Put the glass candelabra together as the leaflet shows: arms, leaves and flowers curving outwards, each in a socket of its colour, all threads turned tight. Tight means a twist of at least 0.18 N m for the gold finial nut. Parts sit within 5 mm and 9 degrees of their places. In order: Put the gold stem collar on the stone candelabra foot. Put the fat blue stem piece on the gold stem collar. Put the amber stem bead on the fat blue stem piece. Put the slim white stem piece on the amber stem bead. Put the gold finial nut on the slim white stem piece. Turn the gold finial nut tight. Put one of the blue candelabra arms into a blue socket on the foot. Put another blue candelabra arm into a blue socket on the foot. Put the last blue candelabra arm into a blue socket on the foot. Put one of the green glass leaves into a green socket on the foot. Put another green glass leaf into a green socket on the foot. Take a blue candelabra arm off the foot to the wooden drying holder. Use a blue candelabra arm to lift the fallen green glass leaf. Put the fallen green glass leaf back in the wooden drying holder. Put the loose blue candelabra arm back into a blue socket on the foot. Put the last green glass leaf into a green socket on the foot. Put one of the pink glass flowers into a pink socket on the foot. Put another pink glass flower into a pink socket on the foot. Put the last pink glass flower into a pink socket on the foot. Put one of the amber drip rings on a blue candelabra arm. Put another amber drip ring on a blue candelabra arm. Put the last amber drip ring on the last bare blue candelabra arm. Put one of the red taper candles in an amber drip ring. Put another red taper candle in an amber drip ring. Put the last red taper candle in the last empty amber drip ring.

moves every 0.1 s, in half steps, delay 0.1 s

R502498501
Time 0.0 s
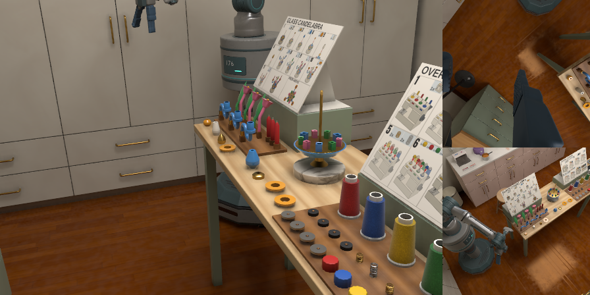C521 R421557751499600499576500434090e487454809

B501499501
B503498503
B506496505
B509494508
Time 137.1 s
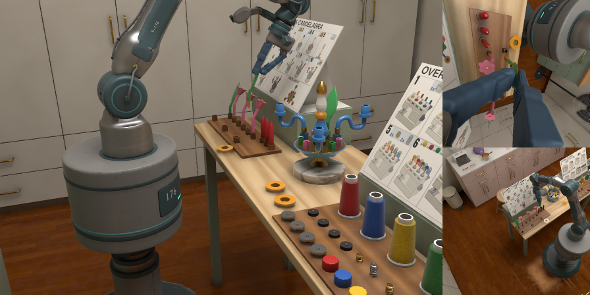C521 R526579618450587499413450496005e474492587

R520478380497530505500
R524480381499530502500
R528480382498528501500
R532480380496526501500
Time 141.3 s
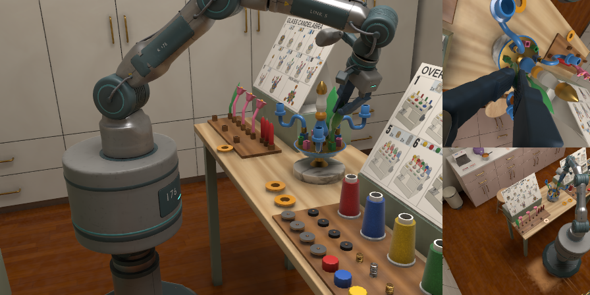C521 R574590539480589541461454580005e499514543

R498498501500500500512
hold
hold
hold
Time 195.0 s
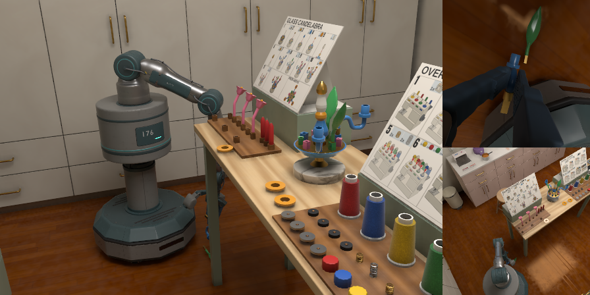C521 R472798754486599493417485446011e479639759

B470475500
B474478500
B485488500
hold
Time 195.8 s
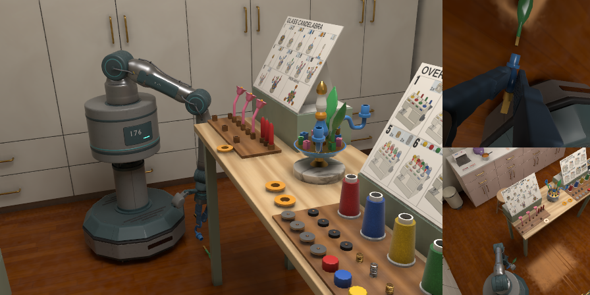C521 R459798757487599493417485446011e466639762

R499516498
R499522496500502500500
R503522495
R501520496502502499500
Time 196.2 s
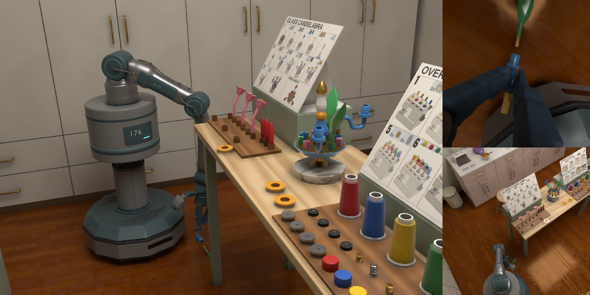C521 R460802756487599493417485447011e464644762

R501516496
R503514495
R503510497
R501506498
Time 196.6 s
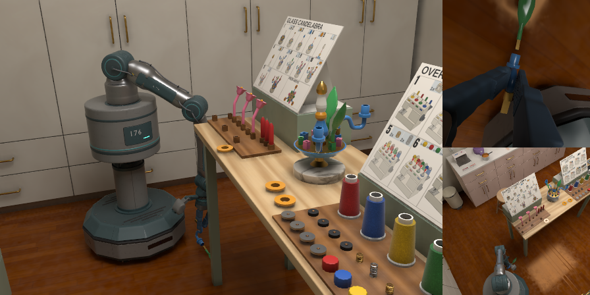C521 R460806755487599494416486447011e462647761

R500500500
hold
R498496501
hold
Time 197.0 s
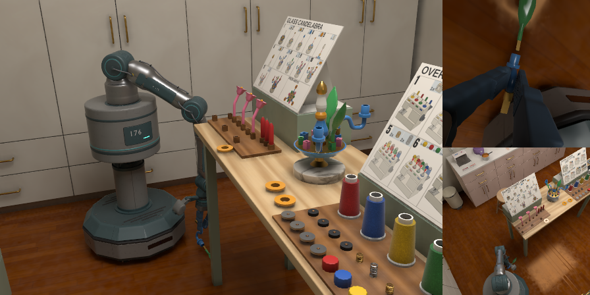C521 R460806755487599494416486447011e462648761

R499496498
R503496495
R505496490
R505498490
R505500490
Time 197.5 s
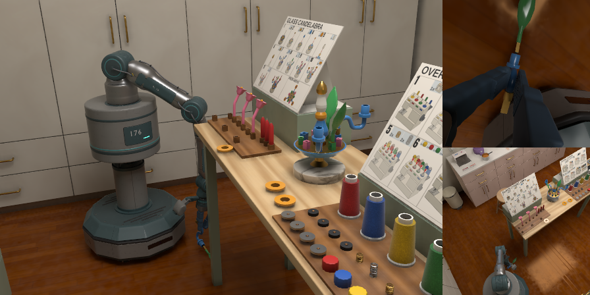C521 R461806754487599494416486447011e461648760

R505502490
R507502490
R505502490
R505500490
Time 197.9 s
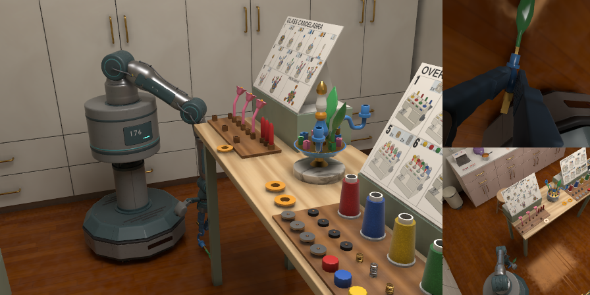C521 R463807752487599494417486447011e460649759

R505500490
R505500490
R506502492
R506500492
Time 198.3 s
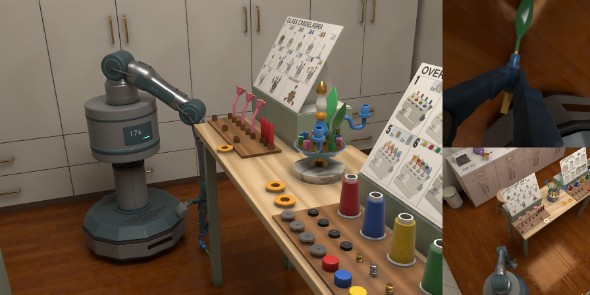C521 R464808750487599494417486447011e459650758

hold
hold
R500498500
hold
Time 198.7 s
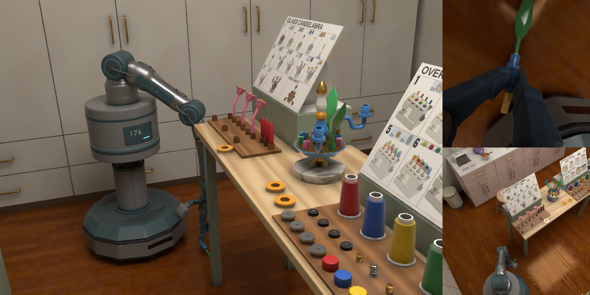C521 R464808749487599494416486447011e459650757

hold
R500496500
R499496498498500499500
R498496499493498496500
R495498504490498495500
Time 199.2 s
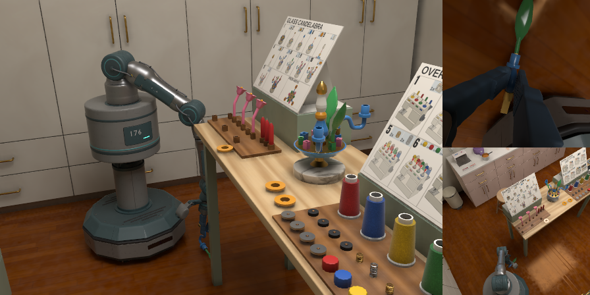C521 R464808749487599493416485447011e459650758

R493498506488498493500
R497498503487498491500
R498496501489498491500
R501494498489498491500
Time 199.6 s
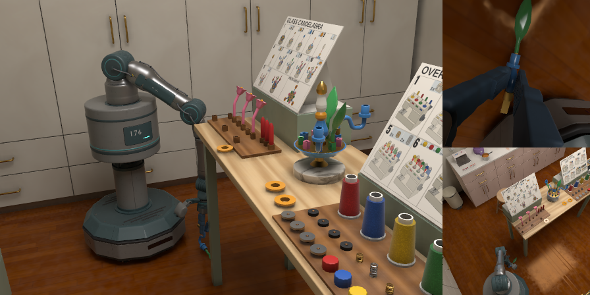C521 R464808750492598484417485447011e460650762

R503492495487498491500
R506490492487498491500
R507490490487498491500
R507490488487498491500
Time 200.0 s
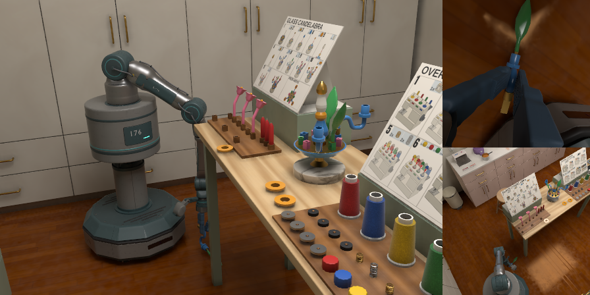C521 R464808749497597477417485447011e461650765

R506490486487498489500
R508488483487496489500
R510486483487496489500
R510484485487498491500
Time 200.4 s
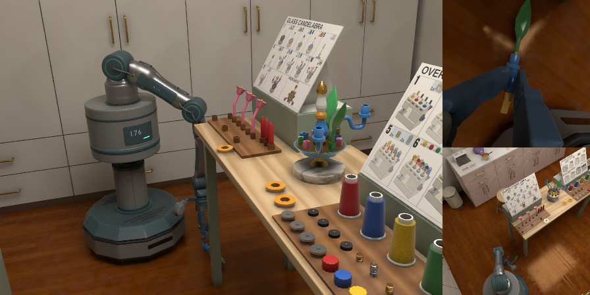C521 R466806745505595468417486446011e461650767

R511484487487498491500
R507486490490498493500
R502490493
hold
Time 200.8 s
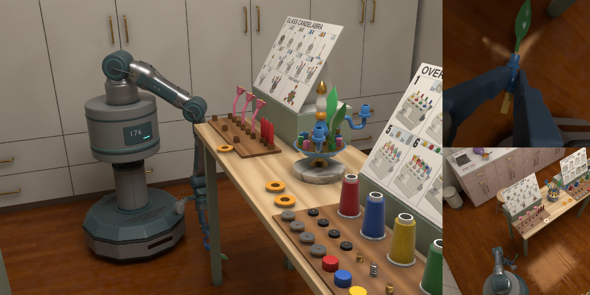C521 R468804743511591461417487446011e462650769

hold
hold
hold
R509490502495500497500
R518482505492498494500
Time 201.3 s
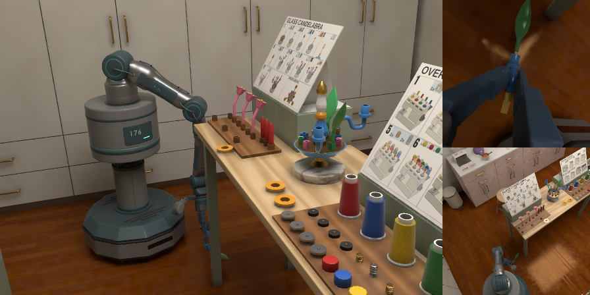C521 R468803743511591460417487446011e462649769

R525476507490498493500
R527474507489498491500
R529472508489498491500
R529472508489496491500
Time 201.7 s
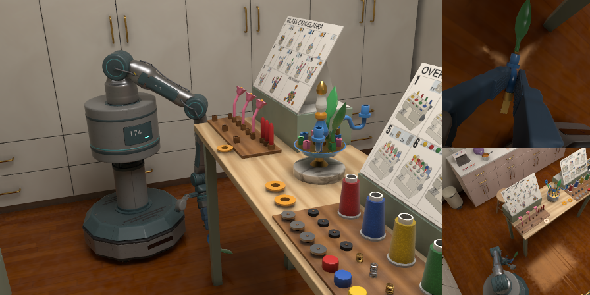C521 R474798744517587454417487446011e463647775

R529474508489498491500
R529474508489498491500
R529474508488498489500
R529472508488496489500
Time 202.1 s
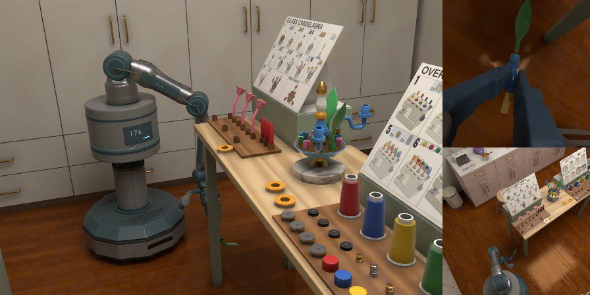C521 R480794746523582447417489446011e464646781

R527472509489496491500
R528470511489498491500
R526468511489498491500
R527464513488498489500
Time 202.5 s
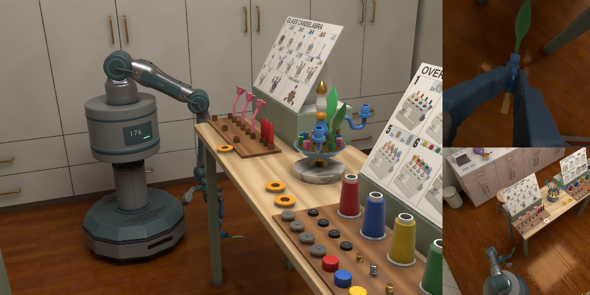C521 R485789748528577443417490445011e465645785

R527462513488498489500
R525460516488498489500
R526456518488500489500
R526450519488500489500
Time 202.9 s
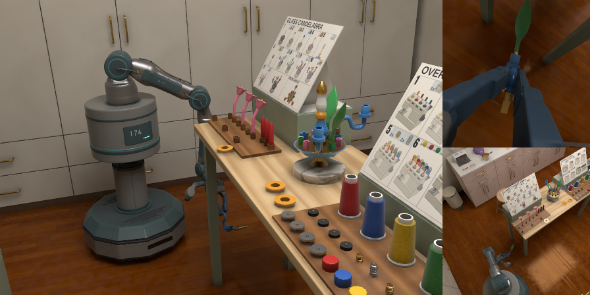C521 R491781751535569437417492445011e466641792

R525446522488500489500
R522444525488498489500
R520442526487500489500
R521442523487500489500
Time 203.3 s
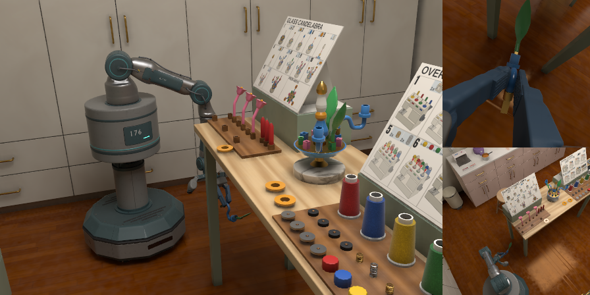C521 R496770756540561432417494445011e467636800

R521442523488500489500
R520442526488500489500
R520442526488500487500
R518442526488502487500
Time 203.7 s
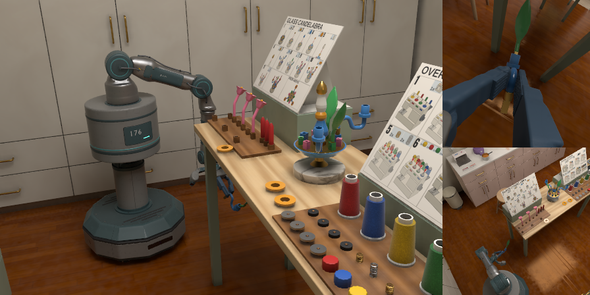C521 R500759761544552427416495446011e467630808

R520442526488500489500
R522442525487500489500
R520442526487500489500
R520442526488500489500
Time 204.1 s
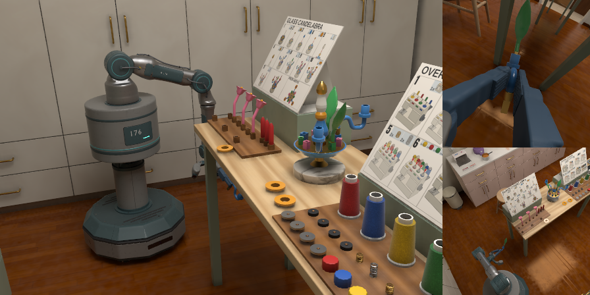C521 R504748766547543423416497447011e467626814

R520440526488500489500
R519442524488502489500
R515450523489500491500
R511460518491500492500
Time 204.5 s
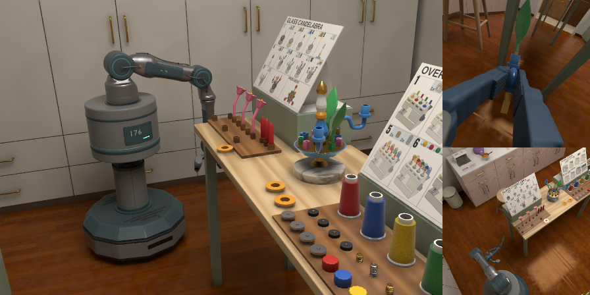C521 R508738771549535420415499447011e466622818

R507476509494500495500
hold
hold
hold
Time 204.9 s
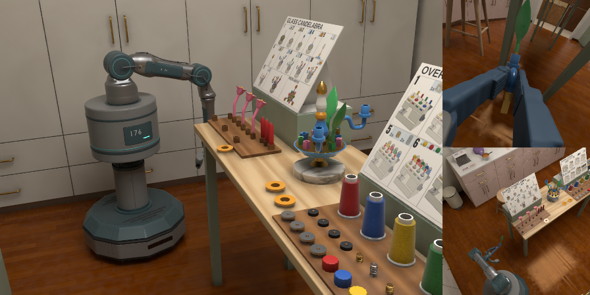C521 R509734772550531419415500447011e465620820

hold
R496478499497500497500
R493456498494502495500
R493434496493502496500
R492422494493504496500
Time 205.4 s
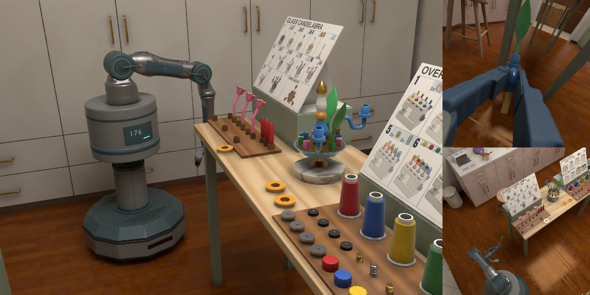C521 R508727772550528418415500447011e466615821

R490414493492504494500
R488414493490504495500
R490414493490504495500
R490414495490504495500
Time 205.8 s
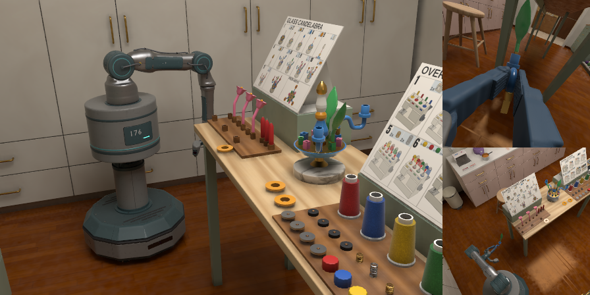C521 R506711771549522416414499449011e467602823

R490412495490504493500
R488414493490504493500
R488414493490504495500
R490414495490504495500
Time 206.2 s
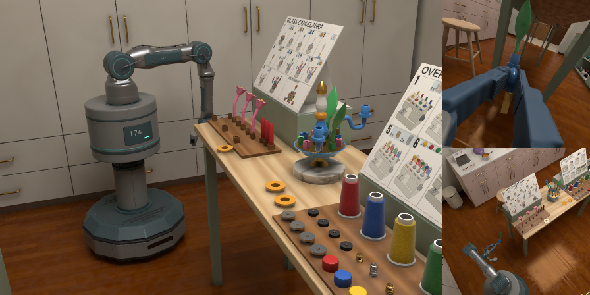C521 R504694769548516414413500451011e467589823

R490414495490504495500
R488414493490504495500
R488414493490504495500
R488414495490504495500
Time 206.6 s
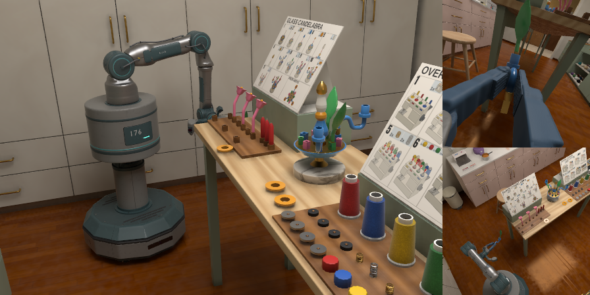C521 R502677768546509412412499453011e465577823

R490414495490504495500
R488414493490504495500
R488414493490504495500
R488414493490502495500
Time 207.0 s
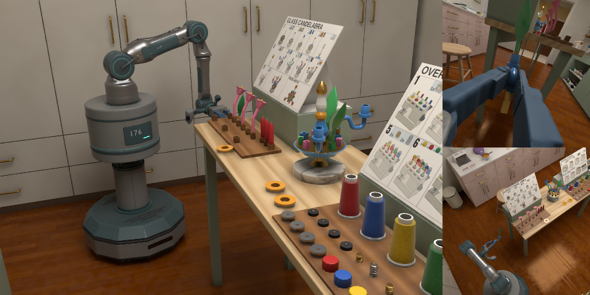C521 R500660767544502410410499455011e463564821

R487416489490502495500
R485416484490504495500
R483418478492506494500
R482420474492506494500
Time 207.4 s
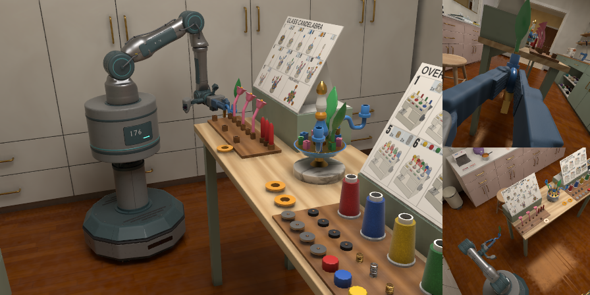C521 R497644764543496410410500457011e459552818

R480424468492504494500
R479430464490504495500
R478436460492506494500
R480442458493506496500
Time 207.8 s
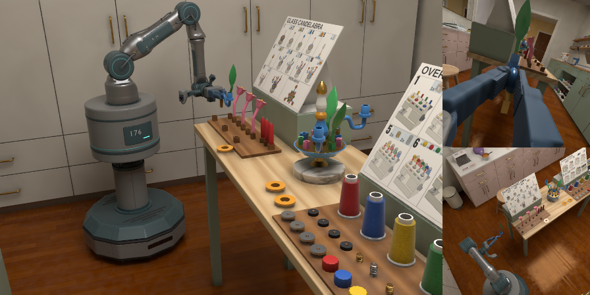C521 R494630757540490409408501460011e456542812

R478446452494506495500
R477450448495506497500
R474456445495506497500
R473460443495506497500
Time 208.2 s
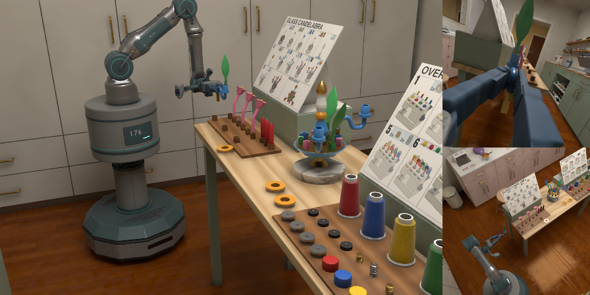C521 R489620746536487408407501464011e454535803

R475466441495504497500
R474468439497506497500
R474470439497506497500
R476470438497506497500
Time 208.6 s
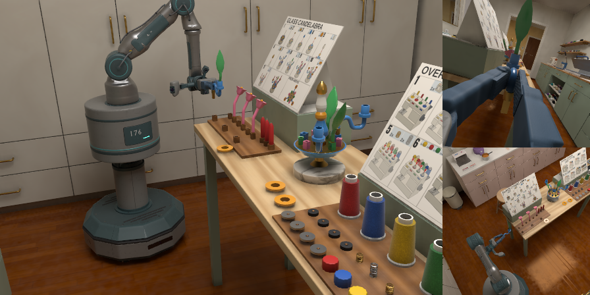C521 R485614734532484407406502467011e452530793

R477472436495504497500
R479476435497504497500
R483480434498504499500
R488484437498504499500
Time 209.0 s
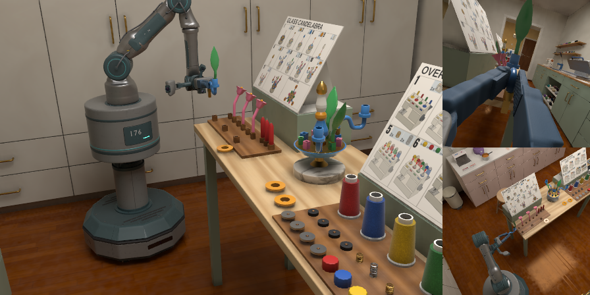C521 R481610722530482406405503469011e451528784

R492488442498504499500
R496492449
R499496452
R503500453
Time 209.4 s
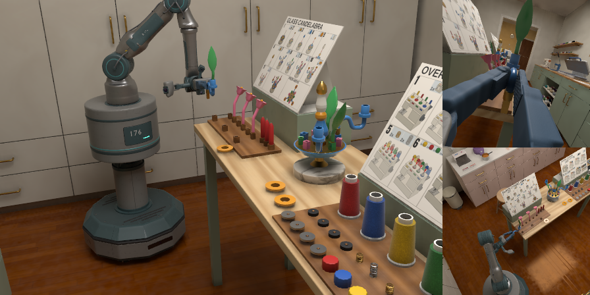C521 R480608709528481406404503471011e450527772

R506502455
R506504455
R506506457499502498500
R510506455
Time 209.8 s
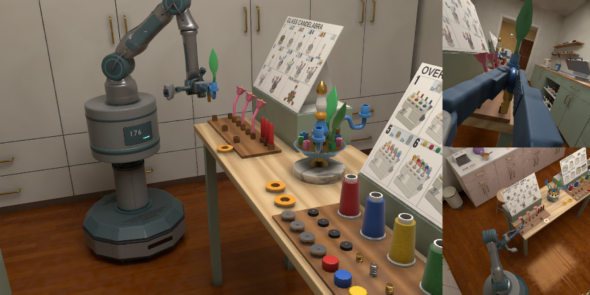C521 R482610699527481406404503472011e450528764

R511508457
R510508455
R511508457
R511506457
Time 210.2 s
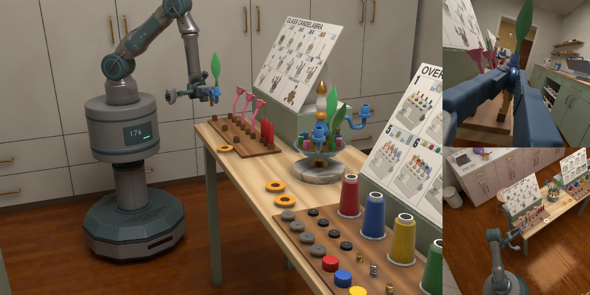C521 R485612690527481406404503472011e451531757

R507506460
R507504467
R503502482
R500498494
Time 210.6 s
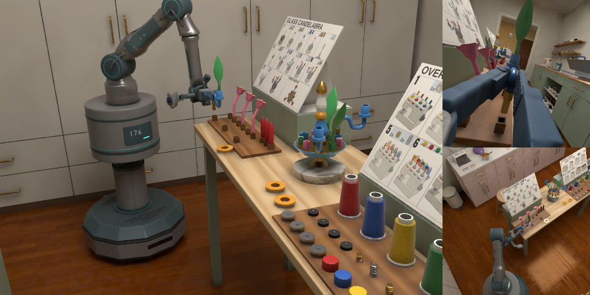C521 R487613684527481406404503472011e451533752

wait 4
R496498501
hold
R496498501
hold
hold
R498506499498498501500
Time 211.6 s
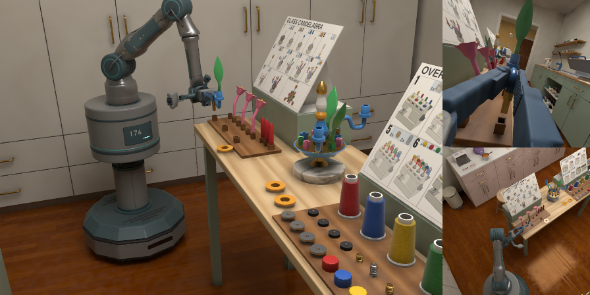C521 R486613684527481406404503472011e451533752

R499514496
R499516496
R498512499
R496510501
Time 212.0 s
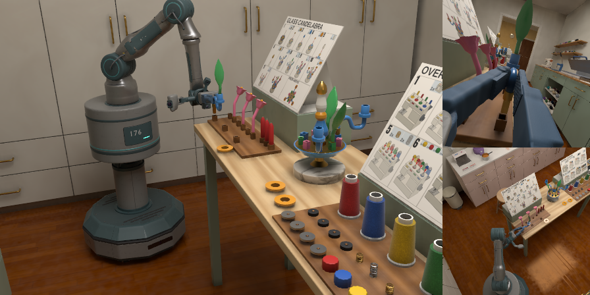C521 R487617683528480406404502471011e453536750

R498508501
R498508501
R498510501
R498514501500500500500
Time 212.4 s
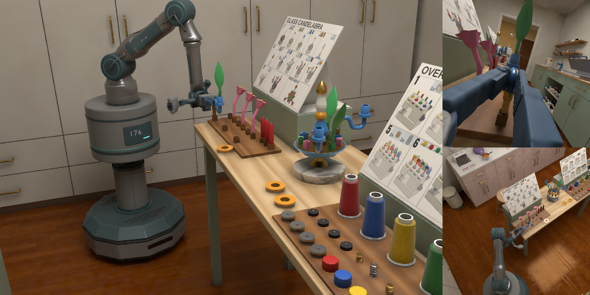C521 R487619683528480406404502471011e454538750

R498520501
R496518501
R496514501
hold
